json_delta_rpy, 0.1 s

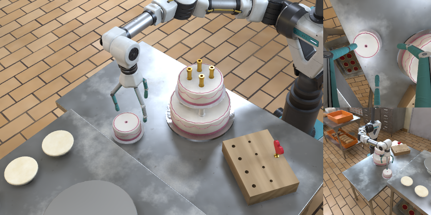R 759 -256 144, -1 1 -100, -80 60 1, 129, tips 0 -71 200, 61 36 200, -61 35 200. Base. Camera 1246 674 1292, -37 -56 -74, -80 60 -6

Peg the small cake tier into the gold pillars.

{"arm": {"position": {"x": 9.1, "y": -5.0, "z": -11.2}}}
